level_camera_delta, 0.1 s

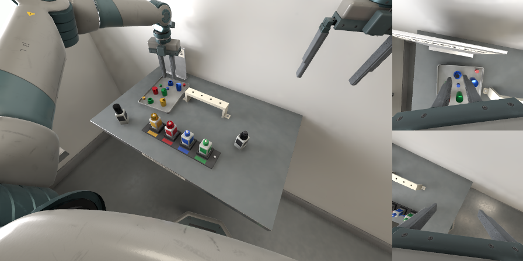R 364 267 378, 0 100 0, 97 0 -25, 128. L -134 475 675, 0 100 -1, 98 0 -21, 36. Base. Camera 536, 0 81 58, 100 0 0

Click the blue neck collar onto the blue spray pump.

R500500500 L500506501501500500500 B500500500
